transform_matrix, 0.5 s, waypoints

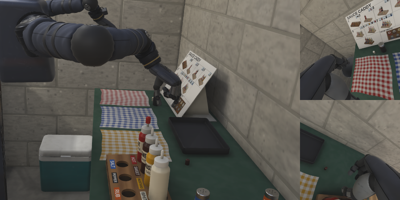R 463 -328 244, 0 0 -100, 88 -47 0, 18, tips 15 24 125, 16 71 126, 6 44 74, -10 40 66, -21 39 60. L 431 375 302, 0 0 -100, -94 -34 0, 96, tips 15 12 123, 21 -106 124, 4 -106 125, -13 -107 122, -28 -104 102. Base. Camera 33 -1267 605, 35 88 -33, 94 -34 9
right matrix: 0.468 0.884 0.001 0.463 0.884 -0.468 0.003 -0.328 0.003 -0.001 -1.000 0.244; gripper: 0.018; thumb: 0.015 0.024 0.125; index: 0.016 0.071 0.126; middle: 0.006 0.044 0.074; ring: -0.010 0.040 0.066; little: -0.021 0.039 0.060
left matrix: 0.339 -0.941 0.001 0.431 -0.941 -0.339 -0.002 0.375 0.003 0.000 -1.000 0.302; gripper: 0.096; thumb: 0.015 0.012 0.123; index: 0.021 -0.106 0.124; middle: 0.004 -0.106 0.125; ring: -0.013 -0.107 0.122; little: -0.028 -0.104 0.102
base: 0.000 0.000 0.000

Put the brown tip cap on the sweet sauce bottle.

right matrix: 0.710 0.704 -0.002 0.535 0.704 -0.710 0.001 -0.323 -0.001 -0.002 -1.000 0.216; gripper: 0.019; index: 0.016 0.070 0.126
left matrix: 0.340 -0.941 -0.001 0.430 -0.941 -0.340 -0.004 0.375 0.004 0.002 -1.000 0.302
